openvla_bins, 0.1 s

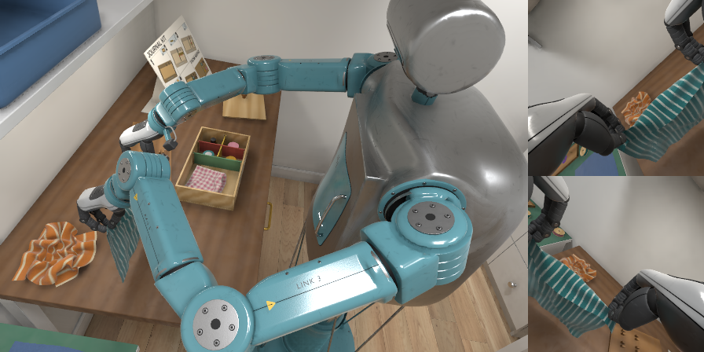R -310 -29 837, -13 70 70, -99 -16 -2, 0, tips 12 44 122, 17 54 125, 3 53 123. L -330 102 703, -13 70 70, 99 16 3, 0, tips 16 -41 122, 21 -54 125, 4 -53 124. Base. Camera 853, 14 -70 -70

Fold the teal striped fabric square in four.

127 126 132 128 128 129 0 128 128 128 128 128 128 128 128 128 127 127 131 127 127 128 0 128 128 128 128 128 128 128 128 128 128 128 128
